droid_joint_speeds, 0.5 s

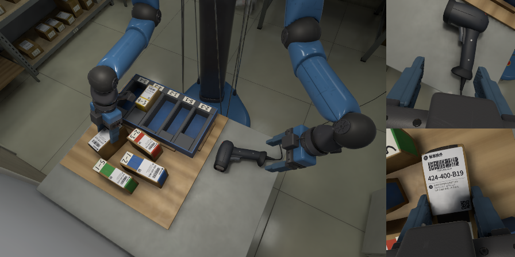R joints 7 8 93 -9 -81 23, 553 -309 916, 32 -19 -93, -51 -86 0, 56. L joints 13 29 72 30 -108 -98, 588 226 986, -2 -50 -87, -100 4 0, 70. Torso joints 788. Base. Camera 849 59 1604, -45 -10 -89, -15 99 -4

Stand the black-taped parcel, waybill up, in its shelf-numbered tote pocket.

[0.00, 0.03, 0.38, 0.02, -0.40, -0.10, 0.51, 0.00, 0.00, 0.01, 0.00, 0.00, 0.00, 0.26, 0.000, 0.000, 0.000, 0.000]
